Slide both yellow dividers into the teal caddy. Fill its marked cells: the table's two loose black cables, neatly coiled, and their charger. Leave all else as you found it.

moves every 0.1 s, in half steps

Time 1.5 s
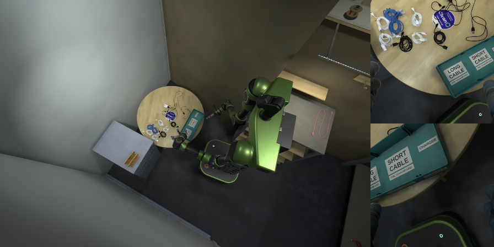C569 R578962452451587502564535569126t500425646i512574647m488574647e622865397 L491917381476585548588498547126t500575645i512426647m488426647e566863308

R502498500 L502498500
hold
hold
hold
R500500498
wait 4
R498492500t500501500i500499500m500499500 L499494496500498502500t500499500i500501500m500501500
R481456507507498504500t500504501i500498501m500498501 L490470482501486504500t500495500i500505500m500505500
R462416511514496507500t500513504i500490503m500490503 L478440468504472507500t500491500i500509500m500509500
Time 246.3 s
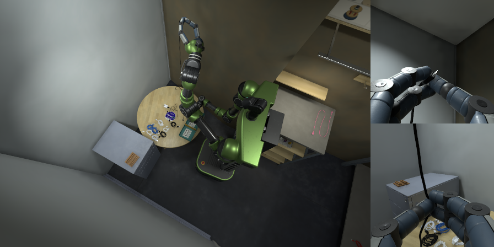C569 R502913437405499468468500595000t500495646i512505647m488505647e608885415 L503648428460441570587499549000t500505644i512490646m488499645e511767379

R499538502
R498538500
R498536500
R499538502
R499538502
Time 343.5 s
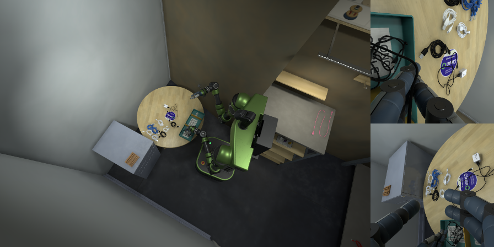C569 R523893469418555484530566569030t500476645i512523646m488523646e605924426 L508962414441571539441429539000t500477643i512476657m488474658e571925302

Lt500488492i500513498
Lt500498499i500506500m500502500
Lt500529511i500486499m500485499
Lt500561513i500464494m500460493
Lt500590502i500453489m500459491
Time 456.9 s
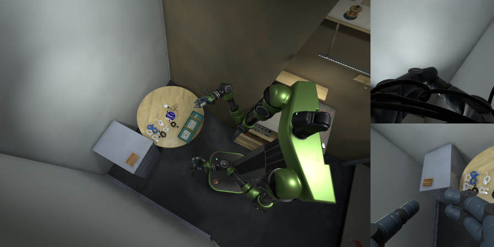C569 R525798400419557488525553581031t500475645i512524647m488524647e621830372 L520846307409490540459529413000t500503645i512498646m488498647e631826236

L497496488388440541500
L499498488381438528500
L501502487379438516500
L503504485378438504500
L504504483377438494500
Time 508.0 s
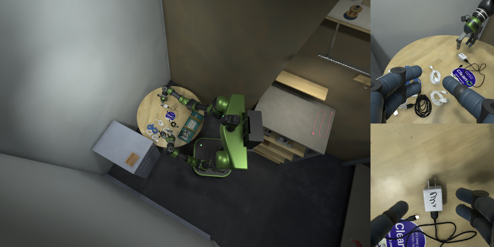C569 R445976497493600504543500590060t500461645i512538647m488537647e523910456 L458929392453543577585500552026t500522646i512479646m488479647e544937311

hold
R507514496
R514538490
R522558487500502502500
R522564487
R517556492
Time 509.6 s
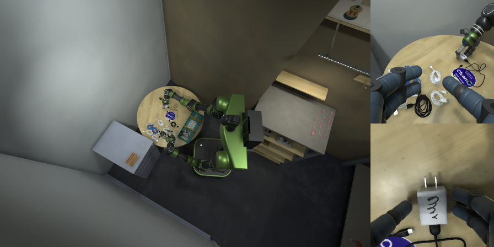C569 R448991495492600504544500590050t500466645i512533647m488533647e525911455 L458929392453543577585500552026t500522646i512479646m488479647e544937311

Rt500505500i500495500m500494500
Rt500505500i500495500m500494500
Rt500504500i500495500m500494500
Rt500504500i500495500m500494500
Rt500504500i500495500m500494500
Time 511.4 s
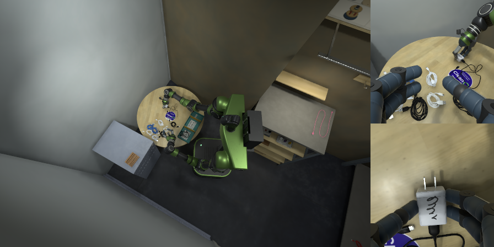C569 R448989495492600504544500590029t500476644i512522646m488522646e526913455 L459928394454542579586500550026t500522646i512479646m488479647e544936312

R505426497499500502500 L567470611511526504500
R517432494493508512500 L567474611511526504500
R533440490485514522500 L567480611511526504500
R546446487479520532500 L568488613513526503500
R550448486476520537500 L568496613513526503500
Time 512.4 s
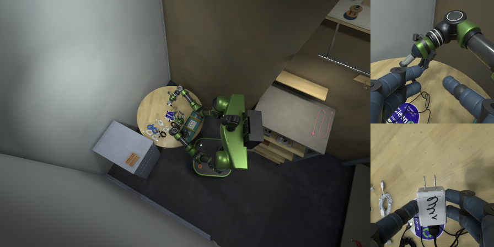C569 R462965491456589487555538574029t500477644i512522646m488522646e551931444 L489925445487525596599499514026t500522646i512479646m488479647e539931331

R550458486476522537500 L564534606511524504500
R552460484476522537500 L547524575507516503500
R550462484476522537500 L526512539
R550464484476522537500
R550466484476522537500
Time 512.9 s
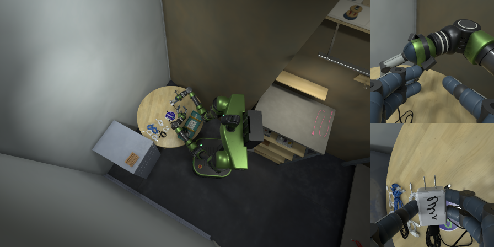C569 R471957488434573483553562558029t500477644i512522646m488522646e564937434 L497930460497521598600500503026t500522646i512479646m488479647e537927339

R550468484476524537500
R550470484476524537500
R550472484476522539500
R549474482478522538500
R547476483478522538500
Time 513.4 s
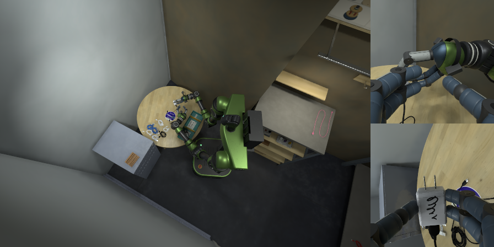C569 R481950485413547485540585536029t500477644i512522646m488522646e573940421 L497930460497521598600500503026t500522646i512479646m488479647e537926339

R547476483478522536500
R547478483476522537500
R547478483476522537500
R547480483476522537500
R547480483478524536500
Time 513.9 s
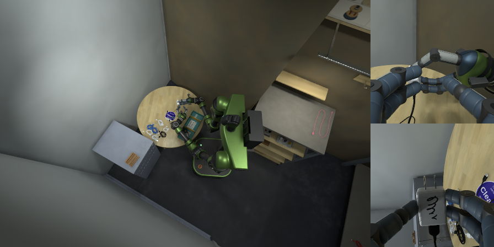C569 R491945482402521494520597515029t500477644i512522646m488522646e579940407 L497930460497521598600500503026t500522646i512479646m488479647e537926339

R547482483478524536500
R545484483478522536500
R532488488484514526500
hold
R505496497
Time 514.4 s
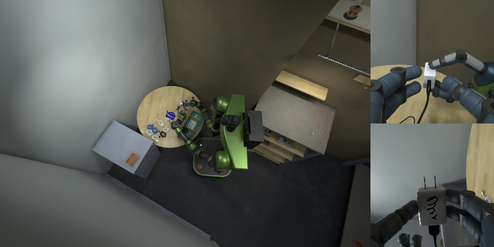C569 R499941479400500506500600500029t500477644i512522646m488522646e582939397 L497930460497521598600500503026t500522646i512479646m488479647e537926339

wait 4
L501498498
hold
hold
L501514512
L500532525
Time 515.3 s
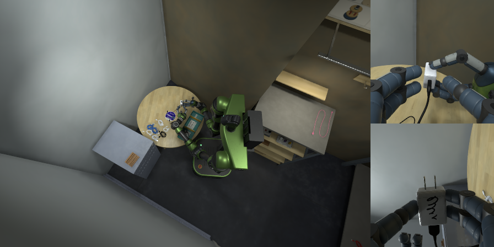C569 R499941479400500506500600500029t500477644i512522646m488522646e583939397 L497930460497521598600500503026t500522646i512479646m488479647e537926340

L500544535
L500544535
L501540531
L502532524
L501522514
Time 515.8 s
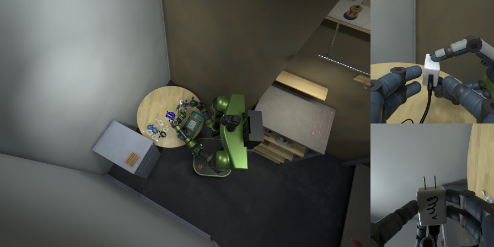C569 R499941479400500506500600500029t500477644i512522646m488522646e583939397 L497939467497521598600500503026t500522646i512479646m488479647e534923345

Rt500523491i500478491 L501510506
hold
Lt500495499i500504500m500505499
Lt500494499m500506499
Lt500494500i500505500m500506500
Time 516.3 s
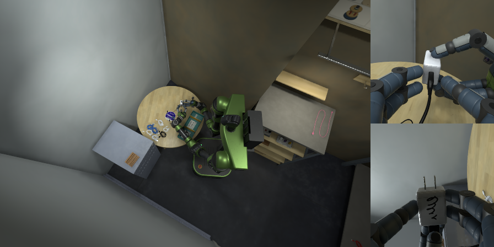C569 R499941479400500506500600500029t500476644i512522646m488522646e583939397 L497941468497521598600500503020t500518645i512481646m488482646e534922346

Lt500495500i500505500m500504500
Lt500496500i500504500m500504500
Lt500495500i500505500m500505500
Lt500495500i500505500m500505500
Lt500495500i500505500m500505500
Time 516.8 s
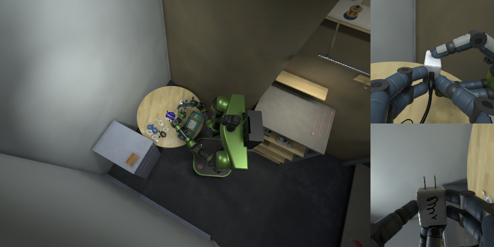C569 R499941479400500506500600500029t500476644i512522646m488522646e583939397 L497941468497521598600500503007t500511645i512486647m488489647e534922346

Lt500495500i500500499m500505500
Lt500501500i500500499m500502500
Lt500492496i500508497m500506497
Lt500485492i500515495m500511494
Lm500511495
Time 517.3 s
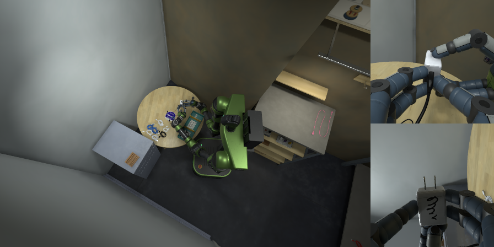C569 R499941479400500506500600500029t500476644i512522646m488522646e583939397 L497941468497521598600500503001t500508645i512486647m488492646e534922346

Lt500486493m500511495
Lt500485492i500516493m500513494
Lt500483491i500518492m500514493
Li500519492m500515493
Lt500483491
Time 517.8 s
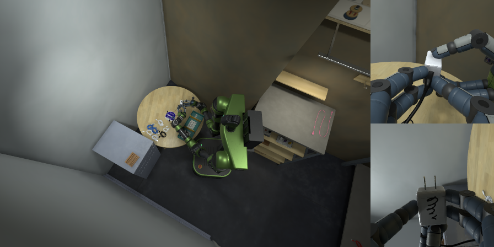C569 R499941479400500506500600500029t500476644i512522646m488522646e583939396 L497941468497521598600500503000t500506644i512486647m488495645e534922346

Li500520491m500512494
Lt500483491i500519492
L503498495
L503498487
L503498479
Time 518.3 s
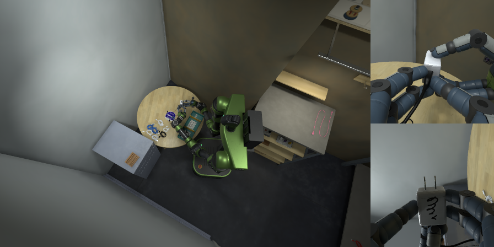C569 R499941479400500506499600500029t500476644i512522646m488522646e583939396 L497941468497521598600500503000t500504643i512485648m488497644e534922345

L502498473
L502498465
L500498457
L501498452
L502498465i500518492m500509496
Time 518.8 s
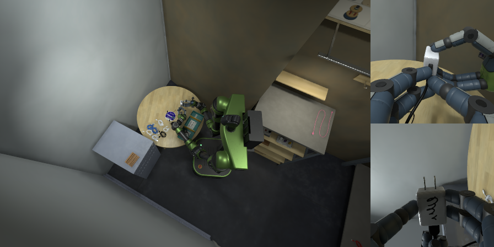C569 R499941479400500506500600500029t500476644i512522646m488522646e583939396 L497941461497521598600500503000t500501642i512495644m488498643e536926341

L501500479
Lt500491495i500507497m500507497
Lt500497499i500502500m500502500
R502498500 Li500501500
Li500502499
hold
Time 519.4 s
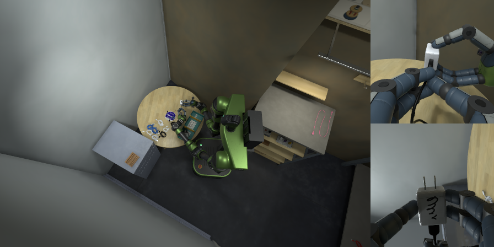C569 R499941479400500506500600500029t500476644i512522646m488522646e582939397 L497941460497521598600500503000t500502643i512495645m488497645e537927339

Lm500504499
Lt500498499i500501499m500502499
Lt500506501i500495501m500495501
Lt500514502i500489501m500487501
Lt500516503i500488502m500486502
hold
Lt500506501
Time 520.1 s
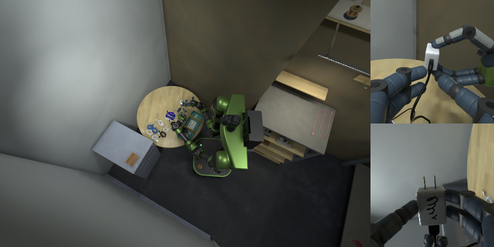C569 R499941479400500506500600500029t500476644i512522646m488522646e582939397 L497941460497521598600500503016t500517646i512484646m488484646e537927339

Lt500502500
hold
L501498506
L500498518
L501496529
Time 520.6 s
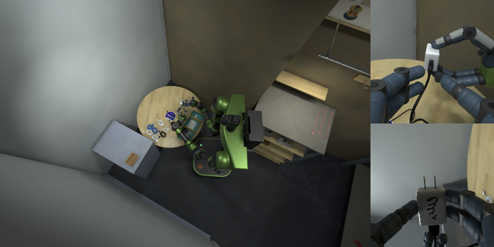C569 R499941479400500506500600500029t500476644i512522646m488522646e582939397 L497941461497521598600500503020t500519646i512482647m488483647e537926340

L500496533
L498496535
L498496535
L500496527
L501498514
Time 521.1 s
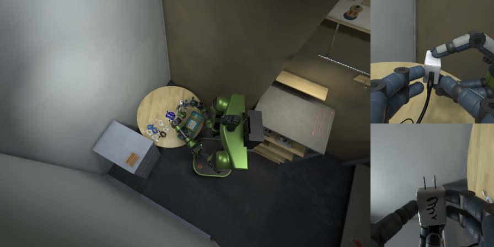C569 R499941479400500506500600500029t500476644i512522646m488522646e582939397 L497941468497521598600500503020t500519646i512482647m488483647e534922346

hold
Lt500499500i500501500m500501500
Lt500495500i500505500m500505500
hold
Lt500494500i500501500m500505500
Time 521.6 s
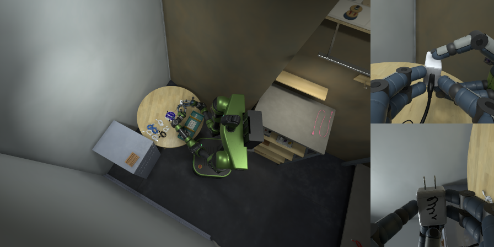C569 R499941479400500506500600500029t500476644i512522646m488522646e582939397 L497941469497521598600500503013t500516646i512484647m488486647e534922346

L502498500t500494500m500505500
Lt500494500m500505500
Lt500494500m500506500
Lt500499499i500502499m500502499
Lt500487493i500513495m500512494
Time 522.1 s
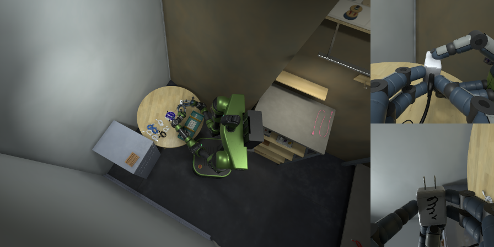C569 R499941479400500506500600500029t500476644i512522646m488522646e582939397 L497941469497521598600500503006t500510646i512484647m488490648e534922346

Lt500476485i500522491m500521489
Lt500469479i500525488m500526485
Li500526488
Lt500474484i500522491m500519490
Lt500477487i500519492m500516492
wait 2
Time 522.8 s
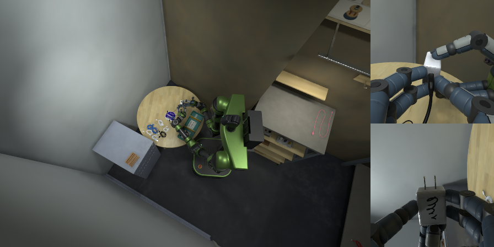C569 R499941479400500506500600500029t500476644i512522646m488522646e583939396 L497941469497521598600500503003t500509645i512485646m488493646e534922346

L501498498
L501498496
L501498494
L501498494
L502498491
L502498491t500476485i500520491m500517491
L502498489t500473483i500522490m500519490
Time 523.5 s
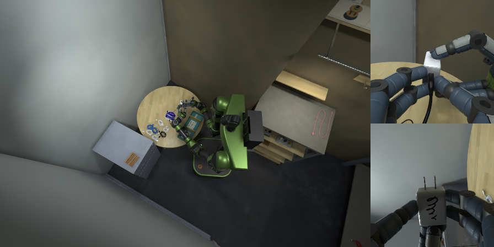C569 R499941479400500506500600500029t500476644i512522646m488522646e583939396 L497941468497521598600500503003t500509645i512485646m488493646e534922346

L501498487t500471481i500525488m500522488
Lt500470479i500526487m500523487
Lt500475483i500527487
Lm500515491
hold
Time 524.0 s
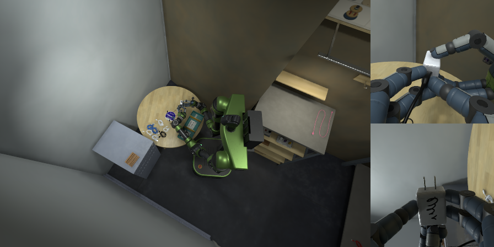C569 R499941478400499506499600500029t500476644i512522646m488522647e583939396 L497941468497521598600500503000t500502642i512485647m488501642e534923345

Li500528486
hold
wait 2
L501498498
hold
hold
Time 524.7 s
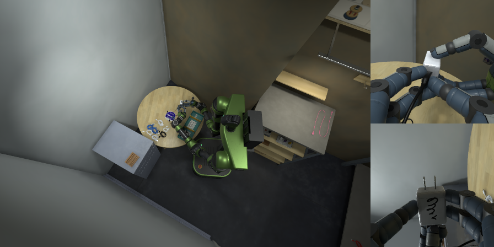C569 R499941479400499506499600500029t500476644i512522646m488522647e583939396 L497941468497521598600500503000t500502641i512485647m488501642e534923345

hold
L501498498500500500500
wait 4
Lt500479486i500526487m500513492
Lt500492495i500517493m500502498
Lt500508502i500504498m500488503
Lt500516504i500499499m500483504
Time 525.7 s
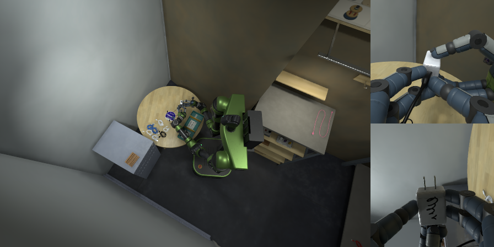C569 R499941479400499506499600500029t500476644i512522646m488522647e583939396 L497941468497521598600499504000t500503642i512485647m488500642e534923345

Li500498499
Li500497500m500488503
Rt500523492m500477491 Lm500495501
hold
L501498498508502500500
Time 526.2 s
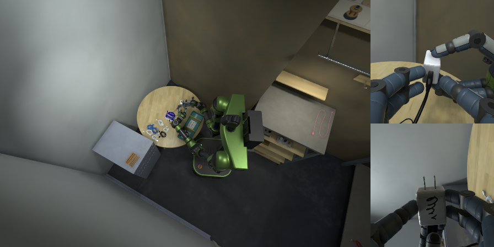C569 R499941479400500506500600500029t500476645i512522646m488522646e582939397 L497941468497521598600500503018t500518645i512483646m488483647e534923345

L501500494523502501500
L498502492530502503500m500501500
L498502492523500503500
hold
hold
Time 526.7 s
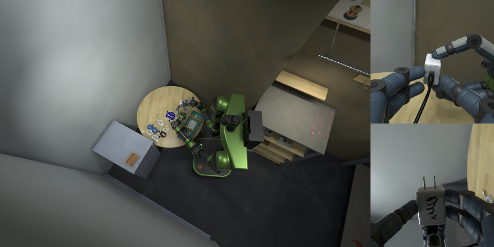C569 R499941479400500506500600500029t500476645i512522646m488521646e582939397 L496941467498507600600500502018t500518645i512483646m488483647e534923345

hold
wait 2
L502496501
L501494504t500496500i500504500m500504500
Lt500495500m500505500
Lt500495500i500504500m500505500
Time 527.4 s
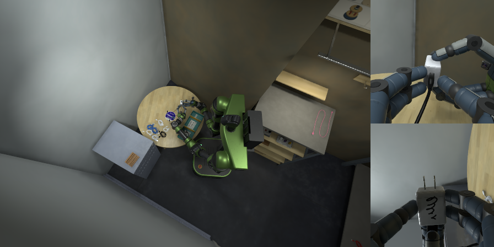C569 R499941479400500506500600500029t500476645i512522646m488521646e582939397 L496940468498507600600500502011t500514646i512486646m488487647e534922345

Lt500495500i500505500m500505500
Lt500495500m500505500
Lt500495500i500505500m500505500
Lt500495500i500505500m500501500
Lt500500499i500505500
Lt500494497i500503498m500506497
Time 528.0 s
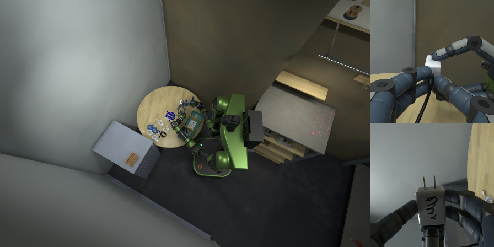C569 R499941479400500506500600500029t500476645i512522646m488521646e582939397 L496940468498507600600500502002t500510646i512491647m488490647e534922345

Lt500486492i500510495m500513494
Lt500481490i500512493m500516493
Lt500482491i500512494
Lt500483492
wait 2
L503498493
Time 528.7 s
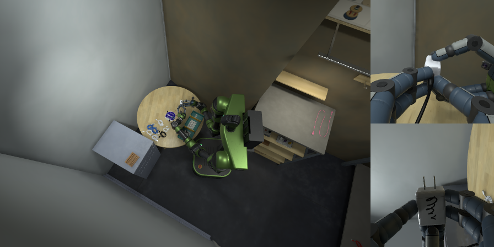C569 R499941479400500506500600500029t500476645i512522646m488521646e583939397 L496940468498507600600500502000t500508645i512492646m488492646e534922345

L502498489
L501498485t500483491i500513494m500516493
L500498484t500480489i500515493m500517492
R502498501500502500500 L502498483t500478488i500517492m500519491
L502498481t500477487i500517491m500520490
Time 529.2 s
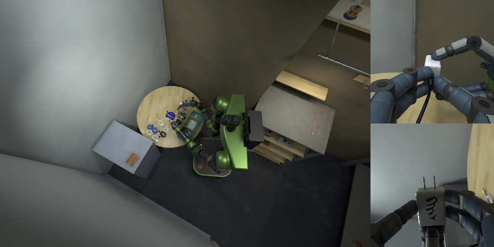C569 R499941478400500506500600500029t500475645i512522646m488521646e583939396 L496940466498507600600500502000t500508645i512492646m488492647e534923344

hold
hold
Lt500480489i500516492m500518491
Lt500485492i500512494m500515493
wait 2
R501494498 L501494498
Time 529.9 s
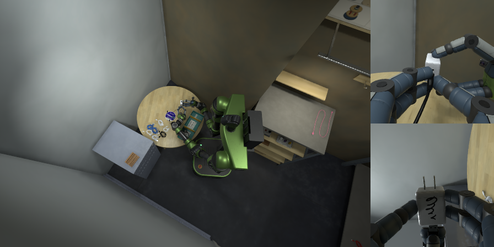C569 R499941479400500507500600500029t500475645i512522646m488521646e583939396 L496940465498507600600500502000t500508645i512492646m488492647e535924343

R501482498e500484502 L501482498e498482500
R500464498e500466502 L501464498e498464500
R501444498e500450500 L501444498e498448500
R501432498e500444500 L501432498e500444500
R502430500e500444500 L501432498e500444500
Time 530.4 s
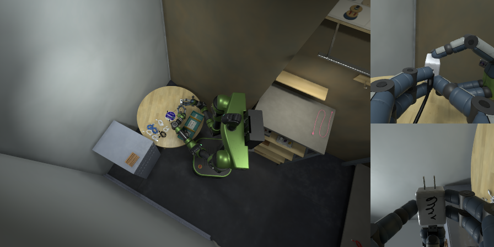C569 R499934479400500507500600500029t500475645i512522646m488521646e583932396 L496933465498507600600500502000t500508645i512492646m488492647e535917343

R502438500e500444500 L502438500e498444500
R501442498e500446502 L502442500e499444502
R501450498e499446502 L502450500e499444502
R501462498e499452504 L501462498e499448502
hold
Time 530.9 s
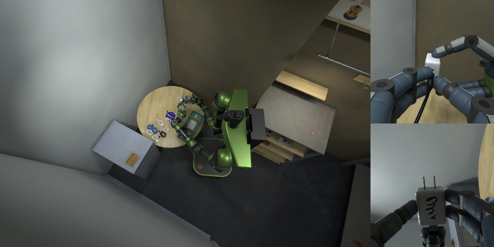C569 R499923479400500507500600500029t500475645i512522646m488521646e583920396 L496922465498507600600500502000t500508645i512492646m488492647e535906343

hold
hold
hold
hold
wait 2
R500498518 L501478479
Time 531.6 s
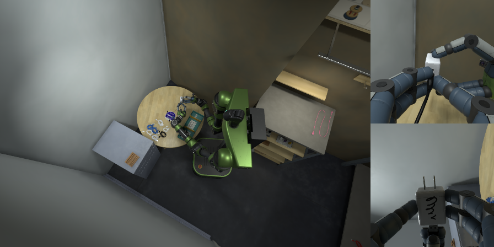C569 R499921479400500506500600500029t500475645i512522646m488521646e583919396 L496920465498507600600500502000t500508645i512492646m488492647e535904343

R500498537 L503454462
R500498553 L504418458506498501500
R500498553500500498500 L507388468511494502500
R498510542496504484500 L509368479515492505500t500483491i500514493m500517491
R496522526493508471500 L510358483517490504500t500481490i500515493m500518491
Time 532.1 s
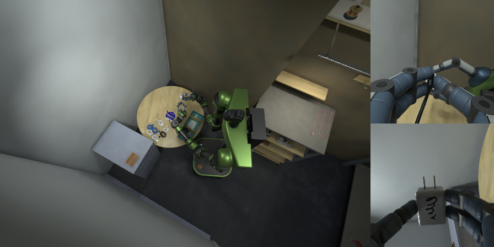C569 R499922487400500506500600500029t500475645i512522646m488521646e580920404 L497907459496504600600501504000t500508645i512492646m488492647e539908337

R495532514491510461500 L512358483519490504500i500516492m500519490
R494534508492512457500 L510356481519490504500t500479489i500517492
R494534508492512457500 L510358483519490504500
R492536508489512455500 L508360484517490504500
R494536508489512455500 L508360484517490504500m500520490
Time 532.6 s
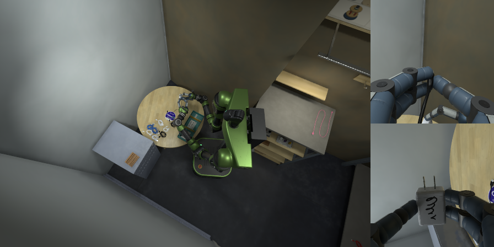C569 R497930491406532513531595491029t500475645i512522646m488521646e581919401 L499874455488490599599503513000t500508644i512492646m488492646e540909336

R494536508489512455500 L508358484517490504500
R494536508492512457500t500524490i500480492m500479492 L510358483519492504500
R492536508490512457500 L510358483517492504500
R492536510489512455500 L510358483517490504500
R490536511489512455500 L510356483517490504500
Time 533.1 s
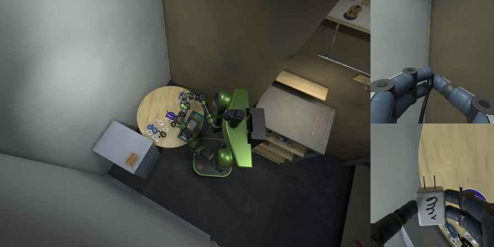C569 R495940493422561517558579481029t500476645i512522646m488521646e582919401 L500844452482478596598503520000t500508644i512492646m488492646e537906341

R492536508491512455500 L510358483517490504500
R492536508492512457500 L510358483517490504500
R492536508492512457500 L508358484519490504500
R490536511490512457500 L510358483519490504500
R490538511489512455500 L510360483517490504500
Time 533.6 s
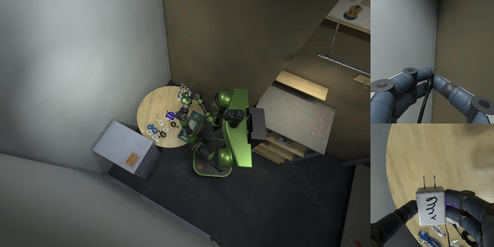C569 R494948495444581517576558471029t500476645i512522646m488521646e580920407 L501818450476467591596503527000t500508644i512492646m488492646e532899350

R490538511489512455500 L510360483517490504500
R490538511491510455500 L510358483517490504500
R490538511491510455500 L510358481518490506500
R490538511491512455500 L510362481517490504500
R490538509489512455500 L508366480517490504500
